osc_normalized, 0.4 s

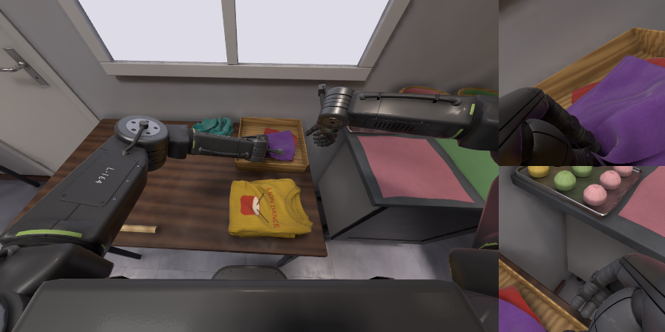R 552 -217 936, 41 40 -82, 16 -92 -37, 21, tips 12 23 105, 18 56 105, 4 56 105, -11 56 102, -23 58 92. L 600 -73 802, 19 -24 -95, -98 1 -20, 0, tips 11 -36 105, 20 -41 105, 3 -41 107, -10 -38 102, -23 -40 92. Base. Head 0 54. Camera 128 -1 1338, 59 0 -81, 0 -100 0

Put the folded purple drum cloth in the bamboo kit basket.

[0.000, 0.000, 0.000, 0.000, 0.000, 0.000, 0.48, 0.000, 0.000, 0.000, 0.000, 0.000, 0.000, 0.000, 0.000, 0.000, 0.000, 0.000, 0.000, 0.000, 0.000, 0.000, -0.017, 0.000, 0.007, 0.000, 0.000, 0.000, 0.67, -0.014, 0.215, 0.060, 0.019, -0.173, 0.042, -0.011, -0.148, 0.019, -0.007, -0.129, 0.000, -0.007, -0.111, 0.006, 0.000, 0.000, 0.000, 0.000, 0.000]
